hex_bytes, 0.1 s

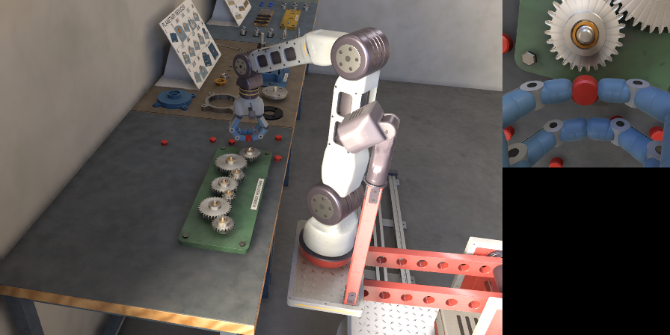R 14 765 1325, 0 100 0, -99 0 -15, 16, tips 19 -17 130, 18 16 130, -18 6 130, -18 -6 130. Base. Camera 826, 2 55 83, 100 -3 0

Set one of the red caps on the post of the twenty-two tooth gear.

9138577D7800800800FCE800800800800800800800800800800800800800800800
